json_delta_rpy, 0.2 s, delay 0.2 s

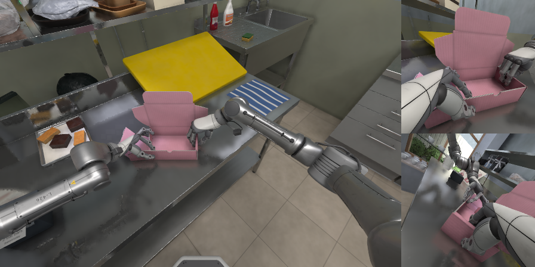R 595 18 886, -2 24 -97, -10 96 25, 6, tips 16 38 134, 26 61 136, 7 59 135, -11 45 64. L 538 195 891, 2 -64 -77, -100 -1 -2, 47, tips 16 -37 135, 23 -55 133, 13 -145 111, -13 -145 106. Base. Head 0 49. Camera 133 1 1476, 66 0 -75, 0 -100 0

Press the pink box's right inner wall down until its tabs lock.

{"right": {"position": {"x": -0.9, "y": 0.2, "z": -4.9}, "rotation": {"roll": -4.2, "pitch": -0.5, "yaw": 0.1}, "grip": 0.00}, "left": {"grip": 0.42}}
